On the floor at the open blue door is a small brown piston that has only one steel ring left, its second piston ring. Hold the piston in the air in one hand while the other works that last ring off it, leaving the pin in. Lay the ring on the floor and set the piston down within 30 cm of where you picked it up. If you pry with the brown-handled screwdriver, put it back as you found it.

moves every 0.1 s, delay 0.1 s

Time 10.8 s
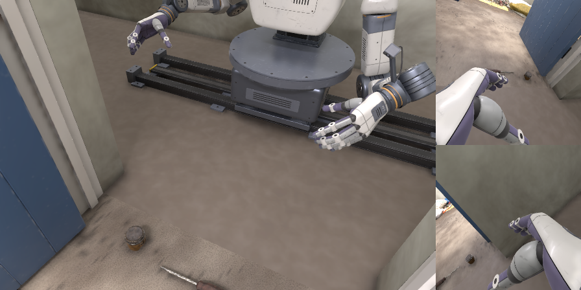C542 R446605490517543411402497480096t515488623i521606624m504606625r487607622l472604602e519603595 L565613399425555536541497591096t515512623i521394624m504394625r487393622l472396602e630632470

hold
Lm500502500
Li498500500m500519499r500511501l500502501
Li496500500m500544485r500542494l502524507
Li495500500m502554462r502563467l506554496
Lm502539457r503549448l507560468
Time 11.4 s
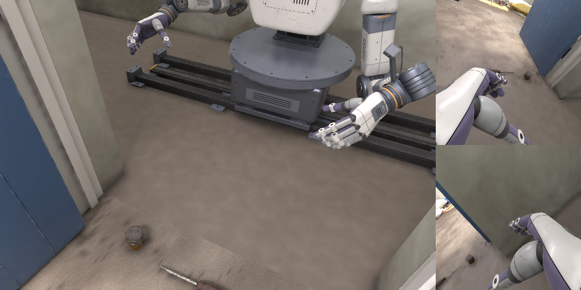C542 R446605490517543411402497480096t515488623i521606624m504606625r487607622l472604602e519603595 L565613399425555536541497591085t515512623i518395624m504429616r487425619l473412608e630632470

Li498500500m502516470l505537455
Ll501510466
Lm500501494l500500486
Lm500500496r500500498l500498495
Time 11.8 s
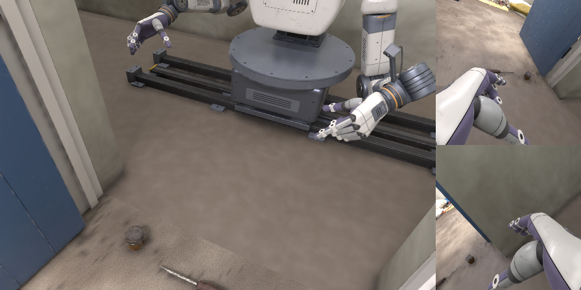C542 R446605490517543411402497480096t515488623i521606624m504606625r487607622l472604602e519603595 L565613399425555536541497591072t515512623i515395624m506456578r490460571l479462564e630632470

Rm500498500 Lm500500497r500500496l500499497
Ri498500500m500481499r500489501l500498501
Ri496500500m500456485r500458494l502476507
Ri495500500m502446462r502437467l506446496
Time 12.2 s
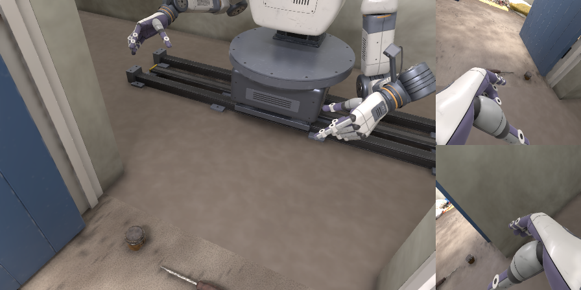C542 R446605490517543411402497480096t515488623i520606624m504593625r487598622l472602604e519603595 L565613399425555536541497591072t515512623i515394624m506456575r490460567l478461560e630632470

Rm502460457r503451448l507440468
Ri498500500m502484470l505463455
Rl501490466
Rm500499494l500500486
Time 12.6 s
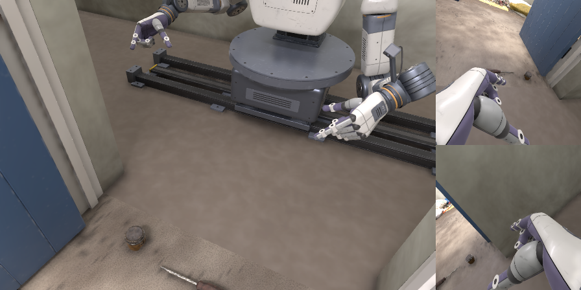C542 R446605490517543411402497480071t515488623i516604624m506544581r490540574l479538576e519603595 L565613399425555536541497591072t515512623i515394624m506456575r490460567l478461560e630632470

Rm500500496r500500498l500502495
Rm500500497r500501496l500501497 B500496500
B500485500
Rr500500498 B500469500
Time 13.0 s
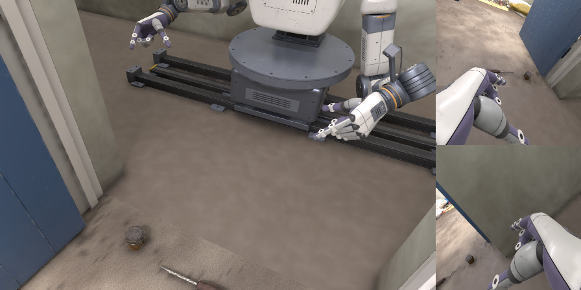C542 R446605490517543411402497480072t515488623i515605624m506544575r490540568l478539561e519603596 L564613399424555536541497591072t515512623i515394624m506456575r490460567l478461560e630632470

Rr500500499 B500455501
B500446501
B501441501
B501441500
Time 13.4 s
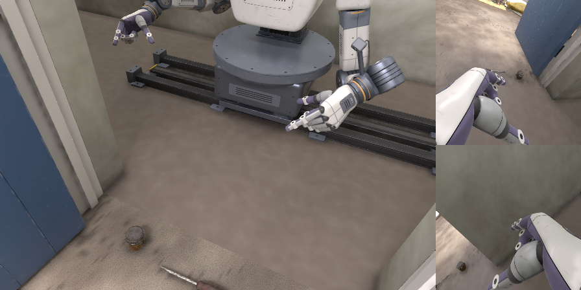C542 R428605499517543411402497480072t515488623i515606624m506544575r490540566l478539560e503603603 L547613408424555536541497591072t515512623i515394624m506456575r490460567l478461560e615632478

B500444500
B500453500
B500465501
B500481500
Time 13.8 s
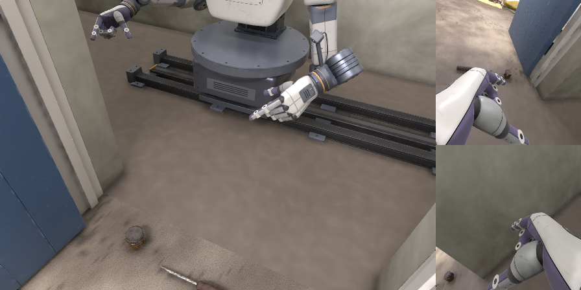C542 R408605509517543411402497480072t515488623i515606624m506544575r490540566l478539560e482603614 L527613418425555536541497591072t515512623i515394624m506456575r490460567l478461560e594632489

B500495497
B500501488
B500502473
B500500458
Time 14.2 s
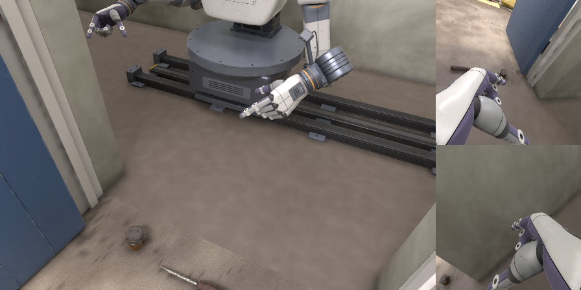C542 R405605513515543411402497482072t515488623i515606624m506544575r490540566l478539560e479603617 L522613420425555538543497590072t515512623i515394624m506456575r490460567l478461560e589632490

B500500445
B500499436
B500499429
B500499426
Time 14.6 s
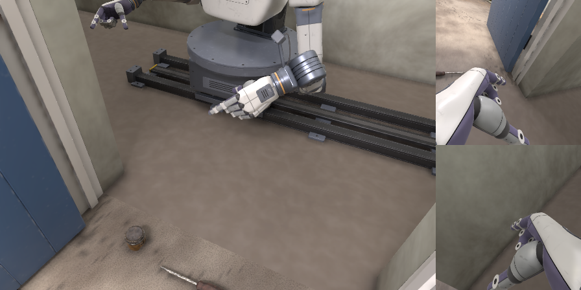C542 R403605534500543410400497499072t515488623i515606624m506544575r490540566l478539560e491603623 L502613423433555550558497582072t515512623i515394624m506456575r490460567l478461560e581632481

B500500427
B500500429
B500500437
B500500447
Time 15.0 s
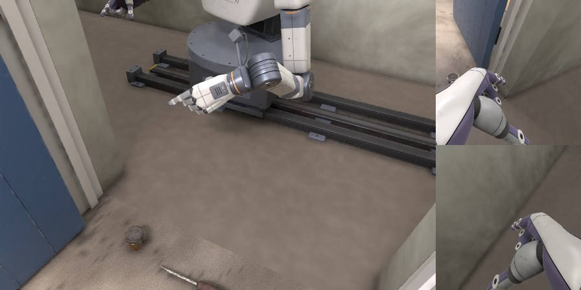C542 R404605560481543412402497520072t515488623i515606624m506544575r490540566l478539560e510603629 L478613431445555563573497568072t515512623i515394624m506456575r490460567l478461560e567632472

B500500461
B500500476
hold
hold
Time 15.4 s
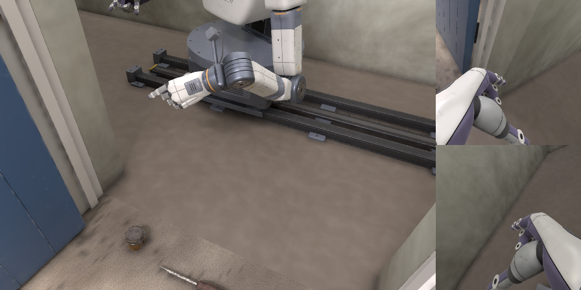C542 R407605573472543414404497530072t515488623i515606624m506544575r490540566l478539560e521603631 L467613437451555568580497560072t515512623i515394624m506456575r490460567l478461560e558632467

B500500500
R500503500 L500503500
R500510500e500509500 L500510500e500509500
R500517500e500518500 L500517500e500518499
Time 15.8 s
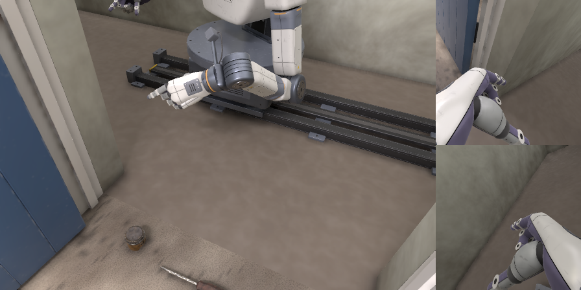C542 R407606573472543414404497530072t515488623i515606624m506544575r490540566l478539560e521603631 L467613437451555568580497560072t515512623i515394624m506456575r490460567l478461560e558632467

R500519500e500522501 L500520500e499522498
R500515500e500517501 L500515500e499517499
Re500509500 L500508500e499509499
R500502500
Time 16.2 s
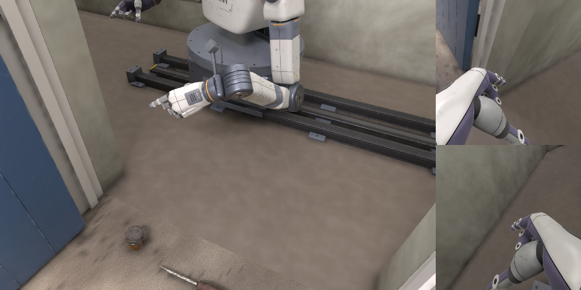C542 R407613573472543414405497530072t515488623i515606624m506544575r490540566l478539560e521610631 L467621437451555568580497560072t515512623i515394624m506456575r490460567l478461560e558639467

hold
hold
hold
L499502496497500498500t500496501i500504501
L498504492493501496500t500488501i500511501
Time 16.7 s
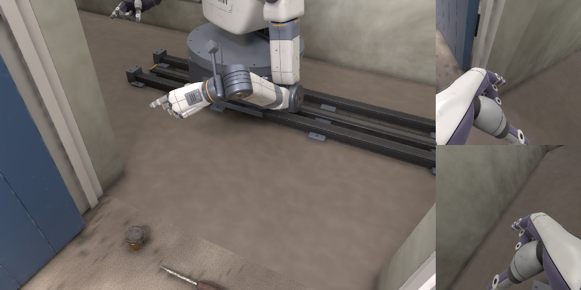C542 R407613573472543414405497530072t515488623i515606624m506544575r490540566l478539560e521611631 L467621437451555568580497560072t515512623i515394624m506456575r490460567l478461560e558640467

L497505487489501493500t500488501i500513501
L496506485486501492500t500495501i500506501l501500499
L495507483485501491500t500480501i500520501m500500498r500499498l501500498
L495507482484502491500t500495500i500506500m500500499r500500499l501500500
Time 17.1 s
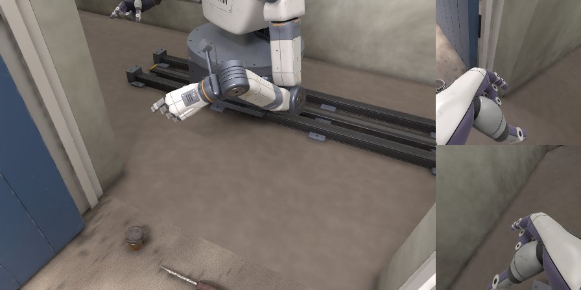C542 R407613573472543414405497530072t515488623i515606624m506544575r490540566l478539560e521611631 L466624432457568560580498559054t515501625i515407625m506456575r490460567l479461560e558638460

L495507481484502490500t501480499i501519499m500500498r500499498l500500499
L495508481483502490500t500505499i500492499m500500501r500500501l500500501
L495508482483501490500
L495508482483501490500
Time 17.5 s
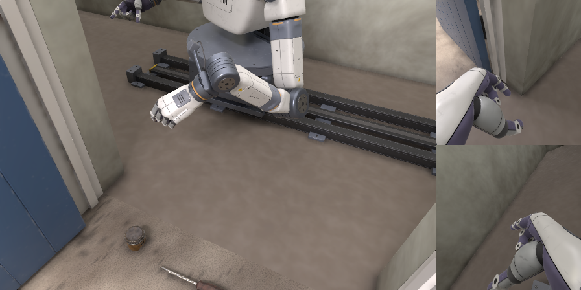C542 R407613573472543414405497530072t515488623i515606624m506544575r490540566l478539560e521611631 L464627423470585544582500557032t516486625i516422626m506456573r490460565l479461559e557634450

L495508483484501491500
L494509482484501491500
L494509482484502490500t500501500
L495508482483502490500e492493487
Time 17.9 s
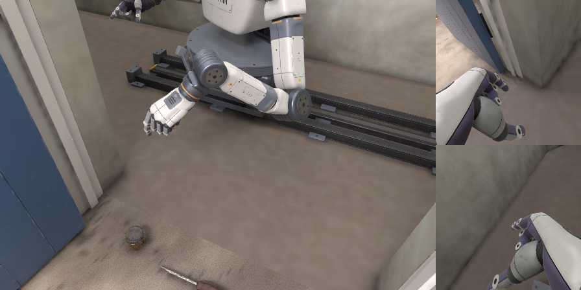C542 R407613573472543414405497530072t515488623i515606624m506544575r490540566l478539560e521611631 L463631415483596523583501556047t515495625i515411625m506456574r490460566l479461560e556631442

L495509483483502491500
L495510483484501491500
L494509482484501490500
L494510483484501490500
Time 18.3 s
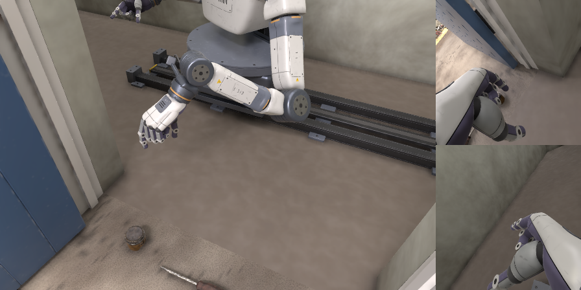C542 R407613573472543414405497530072t515488623i515606624m506544575r490540566l478539560e521611631 L461635407497600500585502553047t515496625i515411625m506456574r490460566l479461560e553628437

L495510483483502491500
L495510482483502491500
L495510482483502490500
L494511483484502490500
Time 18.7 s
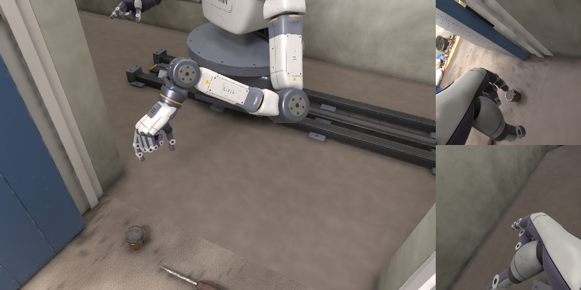C542 R407613573472543414405497530072t515488623i515606624m506544575r490540566l478539560e521611631 L460639400509598480586502551047t515496625i515411625m506456574r490460566l479461560e550625433

L495512483484501490500
L495511482484501491500
L495511482483502491500
L494512481484502491500
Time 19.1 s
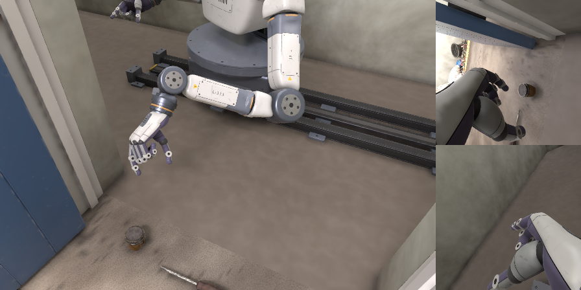C542 R407613573472543414405497530072t515488623i515606624m506544575r490540566l478539560e521611631 L458643390524586456587501549047t515496625i515411625m506456574r490460566l479461560e546624431

L491517476486501492500
L486523469489501494500
L483526465493501496500
L482526465
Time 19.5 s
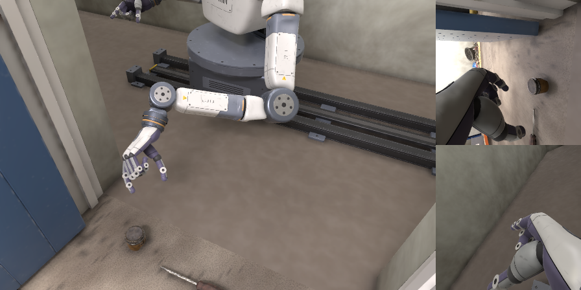C542 R407613573472543414405497530072t515488623i515606624m506544575r490540566l478539560e521611631 L455648381532574440588500547047t515496625i515411625m506456574r490460566l479461560e542623430

L484524469
L486520474
L490515481
L492510486
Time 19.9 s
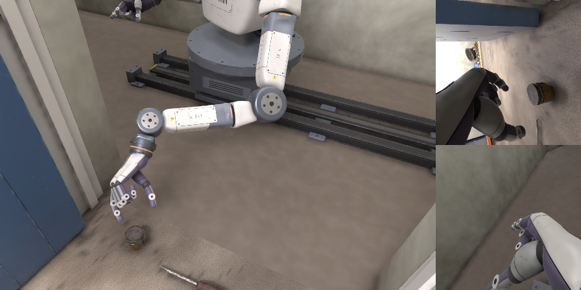C542 R407613573472543414405497530072t515488623i515606624m506544575r490540566l478539560e521611631 L448659366534570437588499547047t515496625i515411625m506456574r490460566l479461560e533622429

L496506493
hold
hold
hold
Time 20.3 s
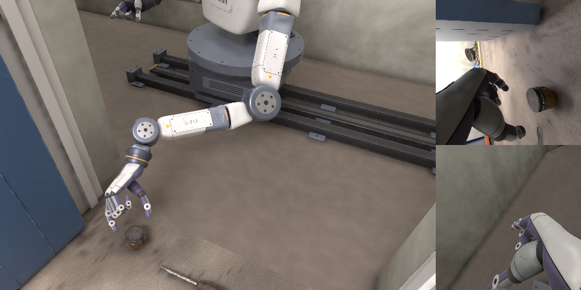C542 R407613573472543414405497530072t515488623i515606624m506544575r490540566l478539560e521611631 L446662363533570437588500547047t515496625i515411625m506456574r490460566l479461560e530621429

hold
L500505499
L499511499
L499517499
L499520499
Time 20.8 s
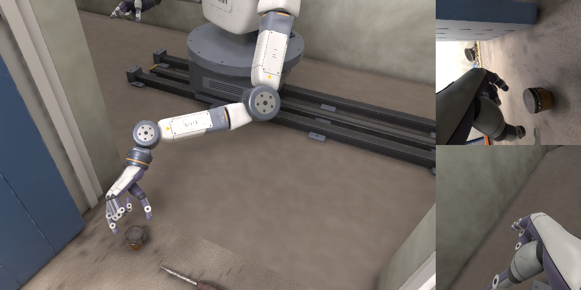C542 R407613573472543414405497530072t515488623i515606624m506544575r490540566l478539560e521611631 L446665362533570437588500547047t515496625i515411625m506456574r490460566l479461560e529621430

L499522499
L499521499
L499516499
L500513499
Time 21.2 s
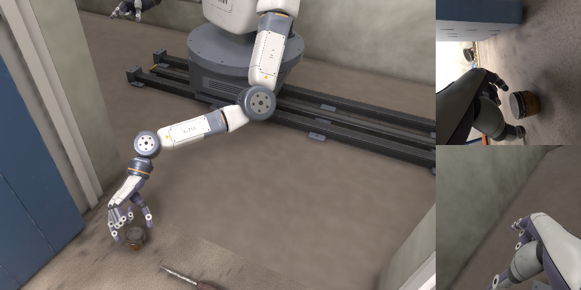C542 R407613573472543414405497530072t515488623i515606624m506544575r490540566l478539560e521611631 L445674362533571437588500547047t515496625i515411625m506456574r490460566l479461560e527622432

L499509499
L499507500
hold
L500501500
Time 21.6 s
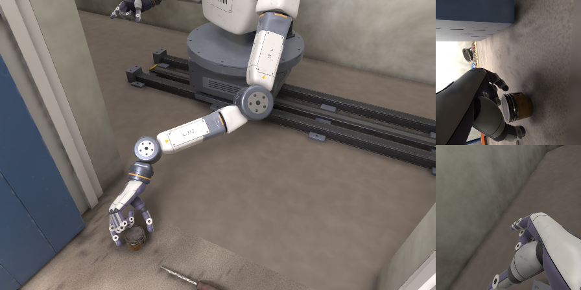C542 R407613573472543414405497530072t515488623i515606624m506544575r490540566l478539560e521611631 L445677362533570437588500547047t515496625i515411625m506456574r490460566l479461560e525623433

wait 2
Lt500496500i500506500
L501500499501500501500
Li500505500
L500500500500500500500t500497500i500505500
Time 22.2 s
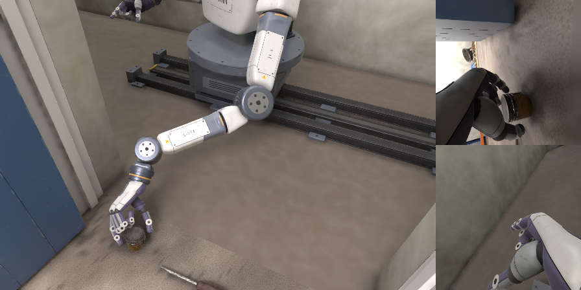C542 R407613573472543414405497530072t515488623i515606624m506544575r490540566l478539560e521611631 L445677361533571438589500547042t515493625i515416625m506456574r490460566l479461560e525623433

Lt500497500i500505500
Lt500497500i500505500
Lt500497500i500505500
Lt500496500i500505500
Lt500496500i499500500
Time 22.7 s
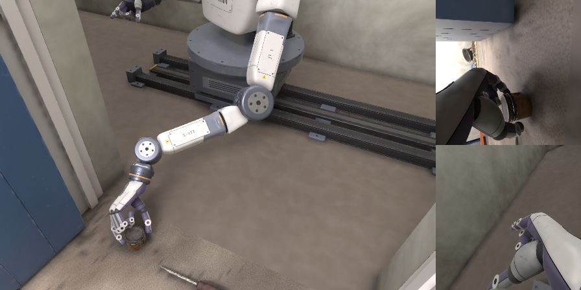C542 R407613573472543414405497530072t515488623i515606624m506544575r490540566l478539560e521611631 L445677362533571438589500547035t515489625i515422625m506456574r490460566l479461560e525623433

Lt500496500i500498500
Lt500494499i500507499
Lt502477495i503525494m500500497r500500497l500500498
Lt503462488i505539486
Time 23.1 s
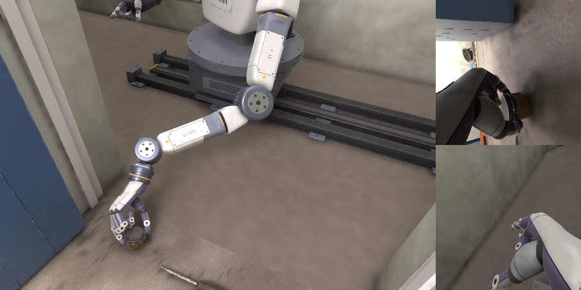C542 R407613573472543414405497530072t515488623i515606624m506544575r490540566l478539560e521611631 L445677362533571438589500547030t515485624i515423625m506456574r490460566l479461560e525623433

Lt504457485i506542483m500500497r500500497l501500497
Lt504456484i505543481m500500497r500500497
Lm500500497r500500497l501500497
Lm500500497r500500497
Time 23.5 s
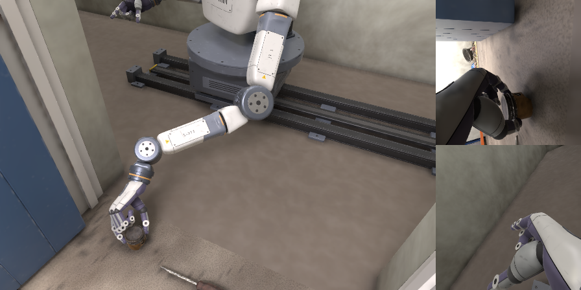C542 R407613573472543414405497530072t515488623i515606624m506544575r490540566l478539560e521611631 L445677362533571438589500547027t515482624i516426625m506456570r490460563l479461557e526623433

Lt504460486i505541483m500500497r500500497l500500498
Lt503468491i503534489m500500497r500500497l500500498
Lt502476495i502526493m500500497l500500498
Lt501480496i504522495m500500497r499499497l500499498
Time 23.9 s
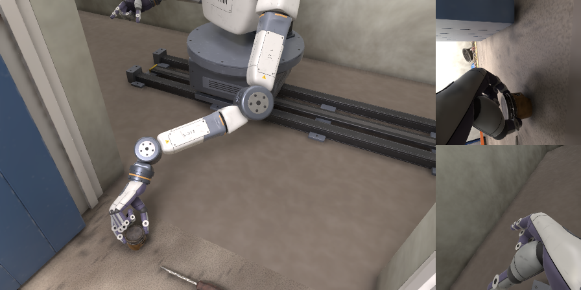C542 R407613573472543414405497530072t515488623i515606624m506544575r490540566l478539560e521611631 L445677362533571438589500547027t516483624i514426625m506456566r491460559l479461554e526623433

R501501496499499501500t500511502i500489502 L500494500m500500497
R502502488498496503500t500512501 L500484500m500499498l500499499
R504504479497494506500t500514501i500487501 L501472501501500501500t501477495i503524494r500498499l500499499
R506506471495491508500t500510500i500490500 L502461504502500501500t502472493i504528492e514494488
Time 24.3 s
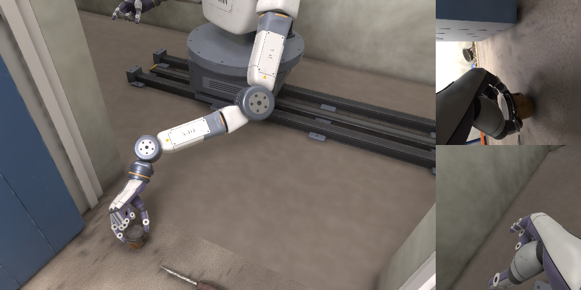C542 R407614571473541413404496528058t515497625i515596626m506544575r490540566l478539560e521611631 L445675362533571438589500546028t516484624i515426625m506456563r490459556l479460552e526622432

R507507465494489509500t500509501i500490501m500500499r500500499l501500499 L505460511506500503500t502468491i504532490l500499499
R507507462494488510500t500503500i500498500m500500499r500500499 L508468522511500506500t503464489i505536487r500499500
R507507461494488510500t500511499i500490499m500500499e483510501 L512478529515499508500t503460486i505539484
R507508461494488510500t501527496i502475496m500500497r500500497l500500498 L513482531516499509500t504456484i508542482
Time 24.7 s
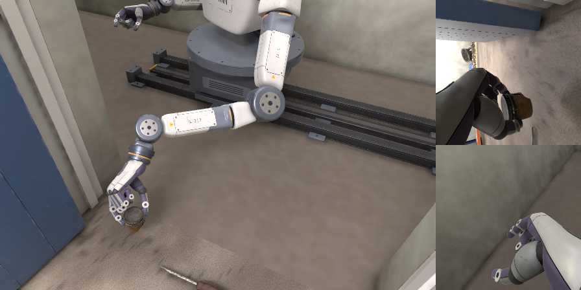C542 R410616557482532407402485514042t515508625i515585626m506544574r490540566l479539559e517611633 L447660367529577444589501546028t516483624i514426625m506455562r490458556l478458551e534621428

R507508461494488511500t500504500i500497500m500500501r500500501l500500501 L513483531516499509500t503456484
R507507460493488511500t500488500i499512500l500500501 L513484531516498509500i507543481
R507507459493488511500m500500502e488528468 L513484531516498509500
R507507459494487511500e480521480 L513484531517499509500
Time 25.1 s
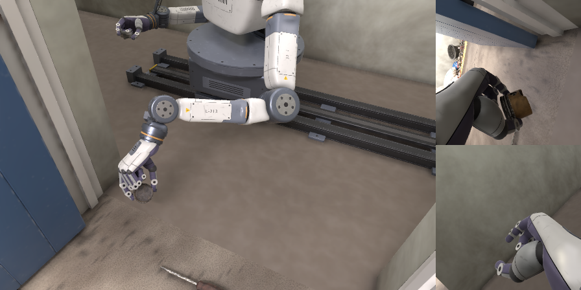C542 R414618541494521402404472500029t515516624i516578626m506544574r490540566l479539559e513622623 L452654380518591462588502548027t516483624i515426625m506455562r490457556l478458550e543623429

R507507461495488511500e477517486 L512485531516499509500
R507507460494488511500e475517484 L513485531516499509500
R507507460494488510500e473516484 L513486531516499509500
R507507459494487511500e472516480 L513485530517499509500
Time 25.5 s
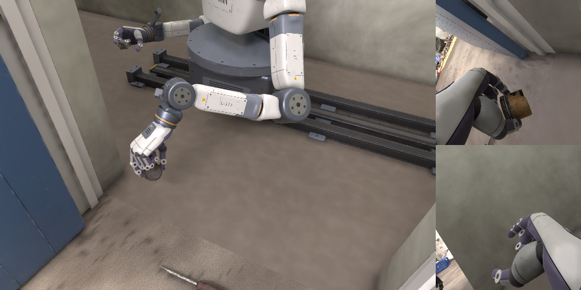C542 R417621524509512401411457487043t515507624i515586625m506544574r490540566l479539560e505631614 L456648394506598484587503550027t514483624i515426625m506455562r490457556l478458550e552624431

R507507460494488511500e470515480 L512485530517498509500
R507507459493488511500e469514477 L511485530516499509500
R506507460494488510500e466512479 L505487530516499509500
R506507459494488510500e465510476 L499487530516499509500
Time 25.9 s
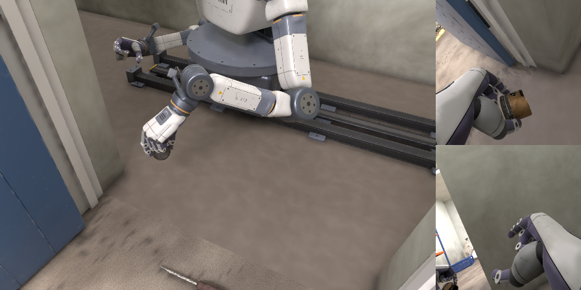C542 R421624507525505403422442477043t515507624i515586625m506544574r490540566l479539560e493637606 L461642408493600506586503552027t514482624i515426625m506455562r490457556l478458550e559626436

R506507459494488511500e463508476 L493488529516499509500
R507506459494488511500e465506471 L490488529516499509500
R507506459494488510500e465504468 L489489528516499509500
R507506458494488510500e463502466 L489488529516499509500t506457484
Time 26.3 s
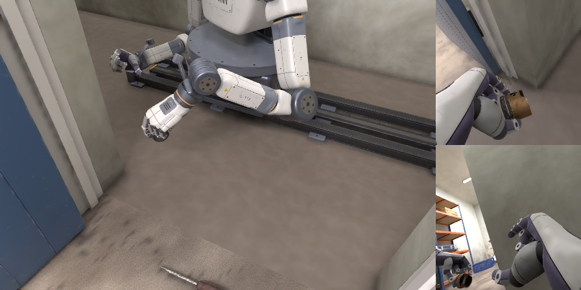C542 R425626490541501409436429471043t515507624i515586625m506544574r490540566l479539560e478641595 L458636421480594528584502554027t514482624i515426625m506455562r490457556l478458550e559630442

R509506458495490509500e469500466 L489489528516499509500
R514504459496492507500e480499467 L490489527515499508500
R517502463498495505500e487498474 L491491525513499508500
R516501470e491498485 L492492520511500507500
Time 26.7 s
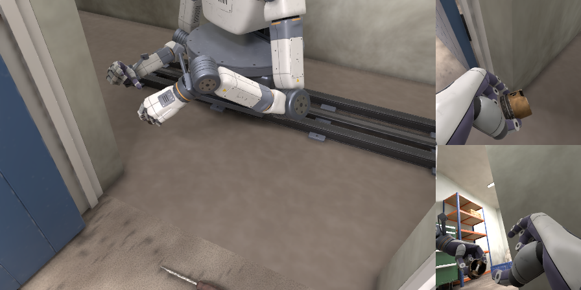C542 R430628473554499416450419468043t515507624i515586625m506544574r490540566l479539560e466641580 L453631433468582548583501555027t515482624i515426625m506455562r490457556l478458550e556634449

R514501476e493499492 L493494517509500505500
R511500483e496500494 L495495512507500504500
R507500489e498500496 L497497508
L499498503502500501500
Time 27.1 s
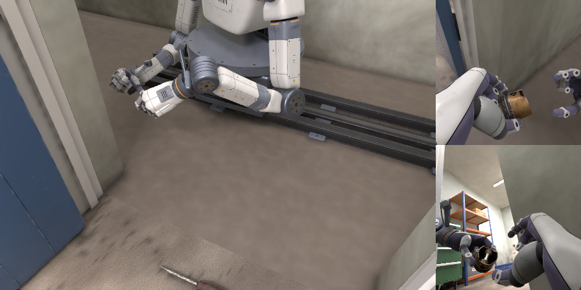C542 R436629463556500417452418468043t515507624i515586625m506544574r490540566l479539560e463640575 L450628441461572557583500555027t515482624i515426625m506455562r490457556l478458550e554637455

R501500499500500500500
hold
hold
R501500500501497500500 L502500503
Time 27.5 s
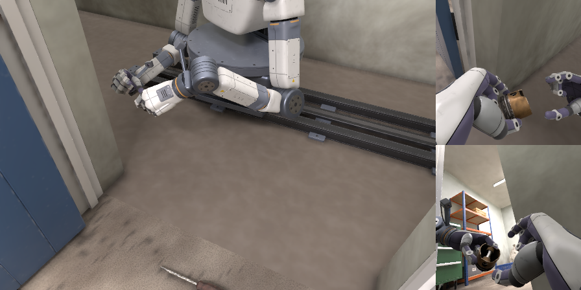C542 R437629461556500417453418468043t515507624i515586625m506544574r490540566l479539560e463640575 L450628442461571559583500556027t515482624i515426625m506455562r490457556l478458550e554637455

R502499499502494499500 L504500507
R503498497504490499500 L506500511
R505498496504488499500 L506500512
R505497496505486499500 L506500512t507457484
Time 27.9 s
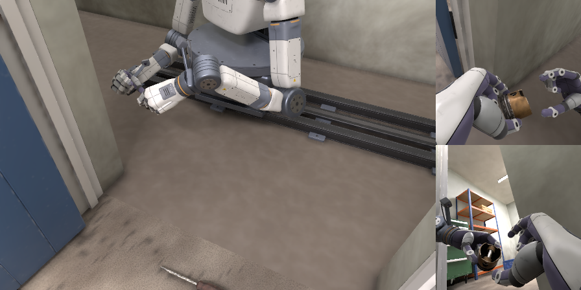C542 R438628461564503423455420460043t515507624i515586625m506544574r490540566l479539560e459639574 L452628445461571559583500556027t515482624i515426625m506455562r490457556l478458550e556637457

R506497495505485499500 L506500511
R508497494505484499500 L505499508
R510498493505486499500 L503500506
R514499490504490499500e487494490
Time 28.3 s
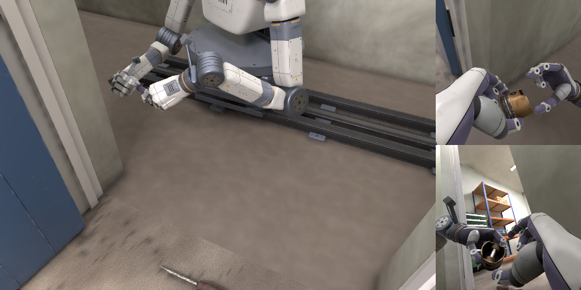C542 R442627459579506439464424446043t515507624i515586625m506544574r490540566l479539560e450636571 L454628449461571559583500556027t517483624i515426625m506455562r490457556l478458550e558638460

R517500489502494500500
R517501489
R514500491
R510501493 Lt503457484
